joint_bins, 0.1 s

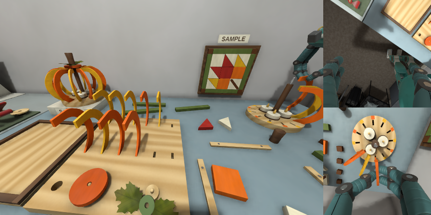R joints 92 116 -101 88 106 -71 2, 317 -655 153, 4 -7 -100, 97 -25 5, 0, tips 0 -8 145, 12 8 146, -12 9 146. L joints 107 110 -70 124 -61 101 -49, 299 371 317, 0 0 -100, 0 -100 0, 126, tips 0 75 145, 12 -74 147, -12 -74 147. Torso joints 475. Base. Head -25 29. Camera 190 -39 235, 79 -37 -48, -43 -90 0

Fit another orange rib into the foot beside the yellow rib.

127 128 127 129 128 132 128 0 128 128 128 128 128 128 128 128 128 128 128 128 128 128 128 128 255 128 128 128 128 128 128 128 128 128 128 128 128 128 128 128
